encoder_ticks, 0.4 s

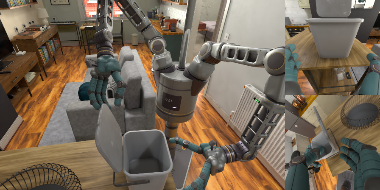R joints 63 20 62 126 -16 10 94, 682 -160 368, 58 43 -69, 10 -88 -47, 65, tips 0 -49 232, 37 45 235, 0 45 235, -37 45 235. L joints 31 59 -10 106 -96 -72 94, 660 200 91, 52 -84 -18, -85 -52 -1, 202, tips 0 146 212, 37 -145 216, 0 -145 216, -37 -145 216. Torso joints 406. Camera 1170 254 827, -75 -37 -55, -44 90 0
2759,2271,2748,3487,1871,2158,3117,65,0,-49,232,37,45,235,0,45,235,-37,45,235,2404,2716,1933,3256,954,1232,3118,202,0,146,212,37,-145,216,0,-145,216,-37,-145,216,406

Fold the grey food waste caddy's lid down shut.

2623,2287,2624,3456,1851,2136,3152,46,0,-35,230,37,35,235,0,35,235,-37,35,235,2361,2751,1972,3243,1015,1280,3104,202,0,144,214,37,-143,216,0,-143,216,-37,-144,216,406
